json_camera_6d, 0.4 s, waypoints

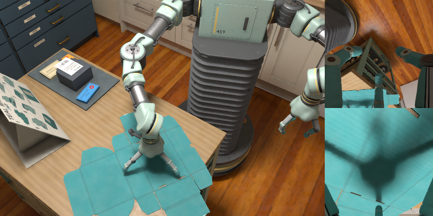R -38 200 1156, 1 64 77, 90 -34 27, 142, tips 0 -111 126, 98 57 127, -97 56 127. L 474 70 1082, 1 64 77, 75 50 -43, 73, tips 0 45 146, 39 -22 147, -39 -22 147. Base. Camera 1031, -1 -64 -77
{"right": {"position": [-0.038, 0.200, 1.156], "rotation": [-0.434, -0.689, 0.580, 0.901, -0.340, 0.271], "gripper": 0.142, "thumb": [0.000, -0.111, 0.126], "index": [0.098, 0.057, 0.127], "middle": [-0.097, 0.056, 0.127]}, "left": {"position": [0.474, 0.070, 1.082], "rotation": [0.657, -0.583, 0.477, 0.754, 0.500, -0.426], "gripper": 0.073, "thumb": [0.000, 0.045, 0.146], "index": [0.039, -0.022, 0.147], "middle": [-0.039, -0.022, 0.147]}, "base": [0.000, 0.000, 0.000]}

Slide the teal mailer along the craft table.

{"right": {"position": [-0.037, 0.215, 1.172], "rotation": [-0.434, -0.689, 0.580, 0.901, -0.340, 0.270], "gripper": 0.142, "thumb": [0.000, -0.111, 0.126], "index": [0.099, 0.057, 0.126], "middle": [-0.098, 0.057, 0.126]}, "left": {"position": [0.474, 0.070, 1.082], "rotation": [0.657, -0.583, 0.478, 0.754, 0.501, -0.425], "gripper": 0.074, "thumb": [0.000, 0.045, 0.147], "index": [0.039, -0.022, 0.147], "middle": [-0.039, -0.022, 0.147]}, "base": [0.000, 0.000, 0.000]}
